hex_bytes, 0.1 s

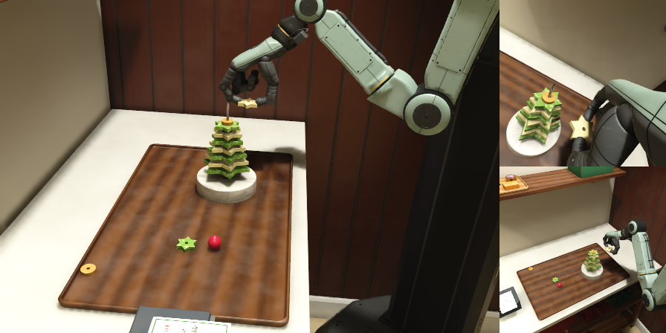R 13 439 1121, -2 99 -13, -99 0 15, 18, tips 23 30 129, 23 81 131, 8 53 79, -13 50 70. Base. Camera 624, 2 47 88, 100 -4 0

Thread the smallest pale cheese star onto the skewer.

8D485B75981C80D77DE0D800800800800800800800800800800800800800800800
